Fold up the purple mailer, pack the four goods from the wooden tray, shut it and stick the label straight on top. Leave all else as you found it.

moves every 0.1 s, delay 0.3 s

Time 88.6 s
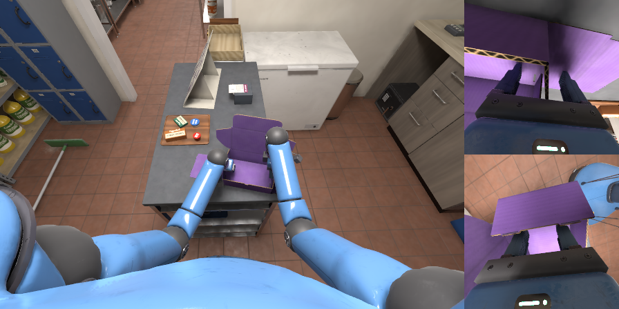C557 R548688353512599498477501403055e552643277 L494705367507593535402500521069e459648273

L503498498493500501460
L502500498
L502500500
L502500500
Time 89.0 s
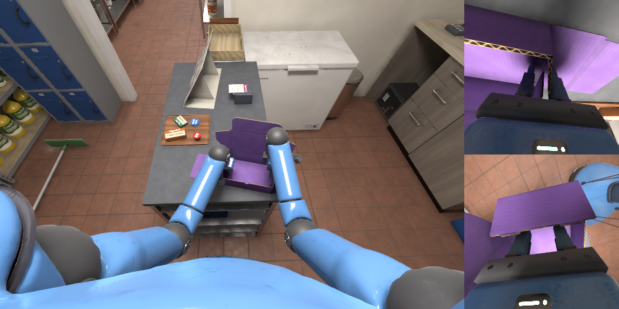C557 R548688353512599498477500403046e552643276 L494703365506596526402500521015e460647276

hold
hold
hold
hold
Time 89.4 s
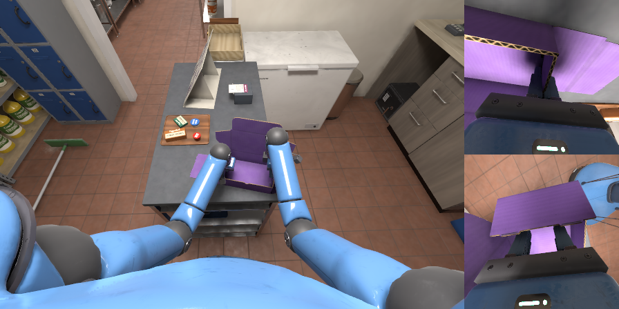C557 R548688353512599498477500403046e552643276 L495703365505596526402500521006e461647276

L500501500
L500503500
L500506501
L500509501
L500511501
L500512501
L500513501
R500506500 L499512501499500500500
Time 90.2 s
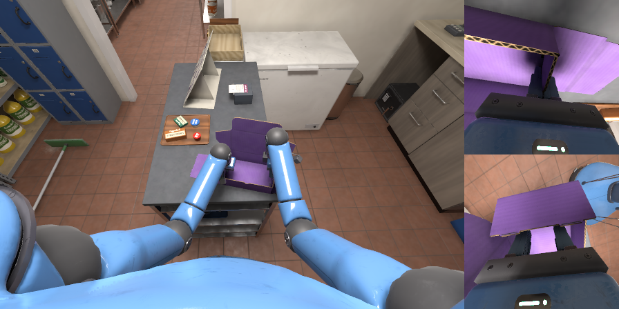C557 R548688354512599498477501403046e552643277 L495704366506596526402500521007e461647278

L499512501
hold
hold
R500499500
